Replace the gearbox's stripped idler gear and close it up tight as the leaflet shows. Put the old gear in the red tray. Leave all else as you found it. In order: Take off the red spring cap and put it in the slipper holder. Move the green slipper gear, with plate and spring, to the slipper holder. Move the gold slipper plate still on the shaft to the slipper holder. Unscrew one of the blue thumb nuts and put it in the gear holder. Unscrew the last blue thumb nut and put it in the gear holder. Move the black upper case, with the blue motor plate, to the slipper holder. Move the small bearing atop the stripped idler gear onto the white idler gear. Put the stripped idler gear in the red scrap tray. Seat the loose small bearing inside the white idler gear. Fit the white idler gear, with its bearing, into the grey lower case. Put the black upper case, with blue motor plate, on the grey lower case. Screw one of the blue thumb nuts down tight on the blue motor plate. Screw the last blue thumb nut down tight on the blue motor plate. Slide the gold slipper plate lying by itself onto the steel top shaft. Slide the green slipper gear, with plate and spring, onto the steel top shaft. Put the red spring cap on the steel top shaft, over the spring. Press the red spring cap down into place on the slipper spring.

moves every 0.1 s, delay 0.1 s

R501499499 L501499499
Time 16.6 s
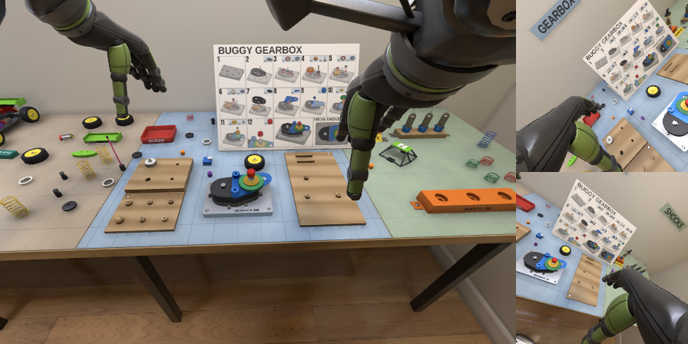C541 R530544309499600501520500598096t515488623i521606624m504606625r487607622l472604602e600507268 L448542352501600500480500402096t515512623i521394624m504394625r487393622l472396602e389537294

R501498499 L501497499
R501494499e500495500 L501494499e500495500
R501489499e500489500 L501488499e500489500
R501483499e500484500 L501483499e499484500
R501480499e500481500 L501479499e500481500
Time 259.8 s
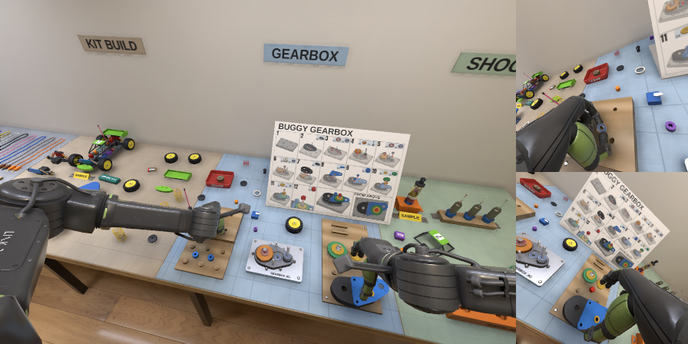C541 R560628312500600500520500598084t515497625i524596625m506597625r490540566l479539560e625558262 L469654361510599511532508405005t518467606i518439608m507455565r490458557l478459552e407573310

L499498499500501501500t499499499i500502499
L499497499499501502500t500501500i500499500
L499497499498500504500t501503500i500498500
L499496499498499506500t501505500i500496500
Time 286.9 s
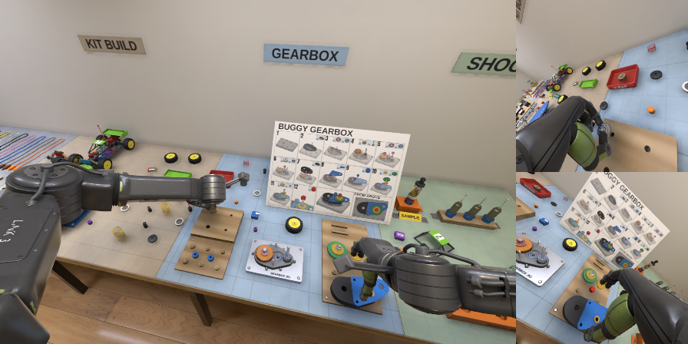C541 R560628312500600500520500598084t515497625i524596625m506597625r490540566l479539560e625558262 L459645374496600506555508417004t517467606i518441607m507455562r490457556l478458551e413569314

hold
hold
hold
hold
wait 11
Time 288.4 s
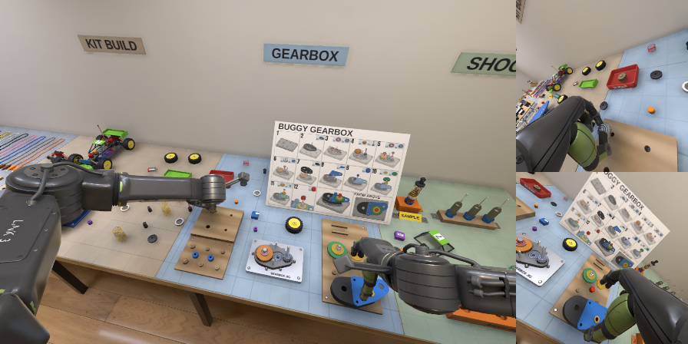C541 R560628312500600500520500598084t515497625i524596625m506597625r490540566l479539560e625558262 L459645374496600506555508417004t518467606i518440607m507455562r490457556l478458551e413569314

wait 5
Lt501493495i501505499
hold
hold
hold
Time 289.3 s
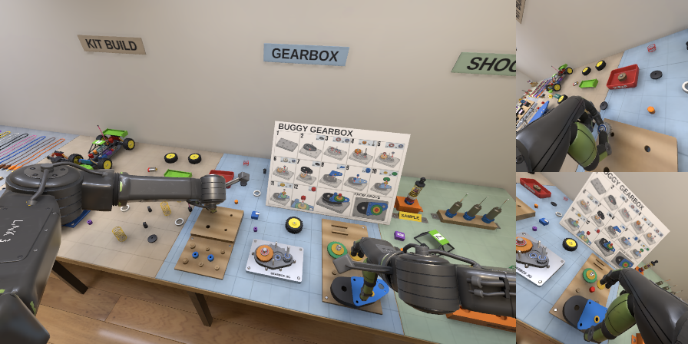C541 R560628312500600500520500598084t515497625i524596625m506597625r490540566l479539560e625558262 L459645374496600506555508417004t518467606i519440608m507455562r490457556l478458551e413569314

hold
hold
hold
hold
hold
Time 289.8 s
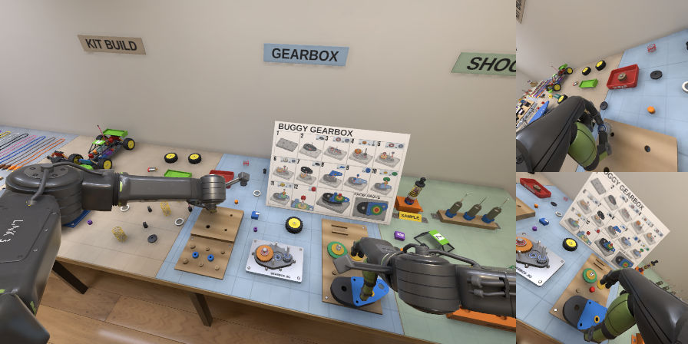C541 R560628312500600500520500598084t515497625i524596625m506597625r490540566l479539560e625558262 L459645374496600506555508417004t518467606i519440608m507455562r490457556l478458551e413569314

hold
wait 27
Lt500494497i500506497
hold
hold
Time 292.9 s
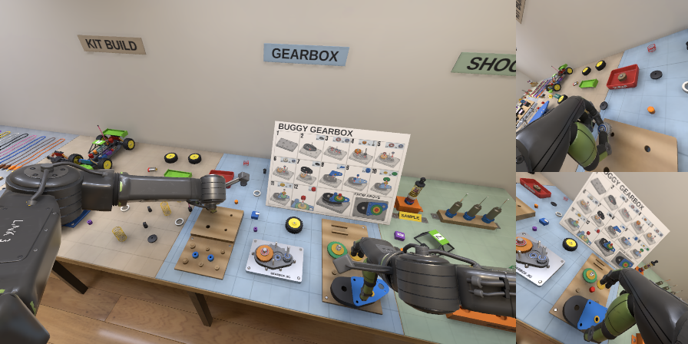C541 R560628312500600500520500598084t515497625i524596625m506597625r490540566l479539560e625558262 L459645374496600506555508417004t518467606i518440608m507455562r490457556l478458551e413569314

hold
hold
L502497497500503500500
L506494494500506500500
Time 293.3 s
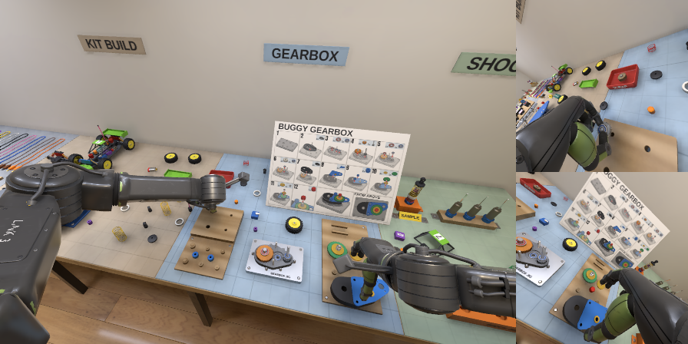C541 R560628312500600500520500598084t515497625i524596625m506597625r490540566l479539560e625558262 L459645374496600506555508417004t518467606i518440608m507455562r490457556l478458551e413569314

L510491491500511500500
L514489489500515500500
L517487487500517500500
L519487486500518499500
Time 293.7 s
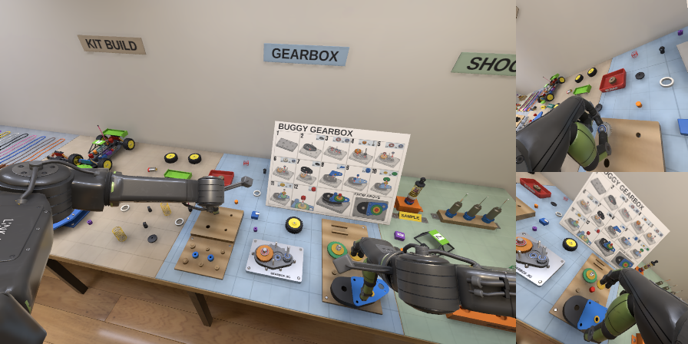C541 R560628312500600500520500598084t515497625i524596625m506597625r490540566l479539560e625558262 L464642370497600507539507408004t518467606i518440608m507455562r490457556l478458551e411567313

L520488485500519499500
L519490485500518500500
L520491485500518500500
L521493485500519500500
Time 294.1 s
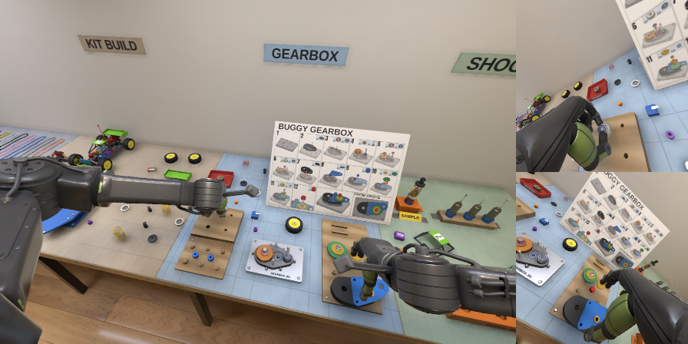C541 R560628312500600500520500598084t515497625i524596625m506597625r490540566l479539560e625558262 L474637364499600507510507401004t518467606i518440608m507455562r490457556l478458551e407564312

L521495484500519500500
L522496483500518500500
L523497483500518499500
L524499483500518499500
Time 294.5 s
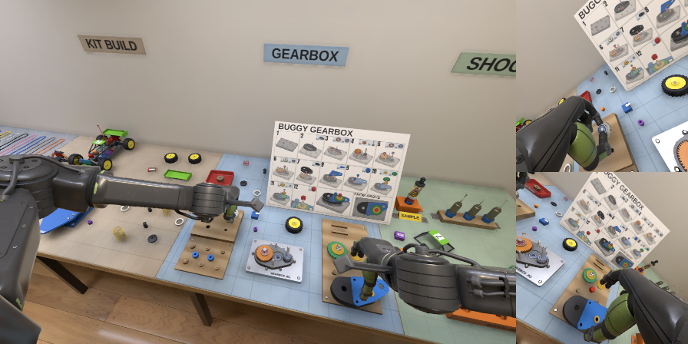C541 R560628312500600500520500598084t515497625i524596625m506597625r490540566l479539560e625558262 L483636358501600507485507401004t518467606i518440608m507455562r490457556l478458551e407563312

L523500483500518500500
L523499483500519500500
L524499483500519499500e509495505
L524499483500518499500
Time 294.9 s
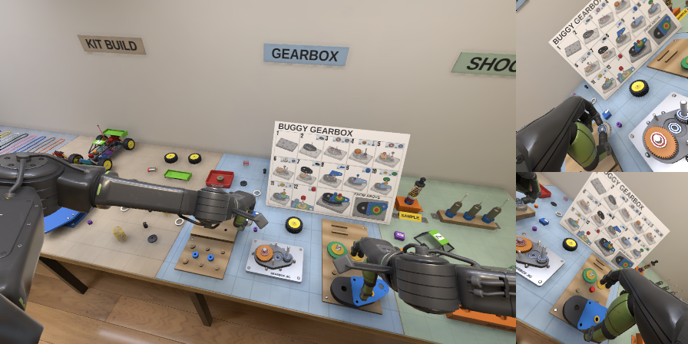C541 R560628312500600500520500598084t515497625i524596625m506597625r490540566l479539560e624558262 L493636351503600506459506409004t518467606i518440608m507455562r490457556l478458551e409562313

L523499483501518500500
L523500482501518500500
L523499482500518500500
L523499483500518499500
